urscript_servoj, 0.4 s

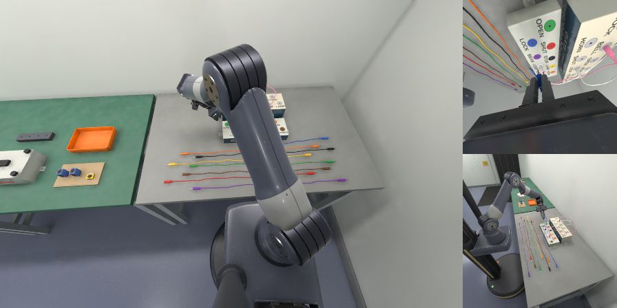R joints -35 53 68 -37 82 130, 527 169 159, 9 -66 -75, 99 14 0, 10. Torso joints 531. Base. Camera 8 157 739, 50 1 -87, 3 -100 0
servoj([-0.6148, 0.9318, 1.1883, -0.6403, 1.4396, 2.2772])
rq_move(231)
set_torso([0.531])
set_base([0.000, 0.000, 0.0000])

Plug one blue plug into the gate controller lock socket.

servoj([-0.6140, 1.0349, 1.1932, -0.6532, 1.3548, 2.3418])
rq_move(254)
set_base([0.000, 0.000, -0.0002])
